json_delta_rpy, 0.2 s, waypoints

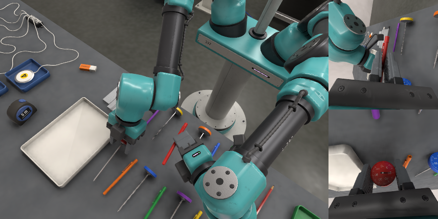R 825 -64 40, 36 3 -93, -10 99 0, 44. L 751 84 148, -44 -82 -37, -4 43 -90, 10. Camera 962 156 624, -45 -29 -85, -63 77 7

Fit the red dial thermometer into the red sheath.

{"right": {"position": {"x": -16.5, "y": 4.6, "z": 28.0}, "rotation": {"roll": 0.4, "pitch": -0.3, "yaw": 0.5}, "grip": 0.36}, "left": {"position": {"x": -0.2, "y": -0.1, "z": 0.0}, "grip": 0.00}}
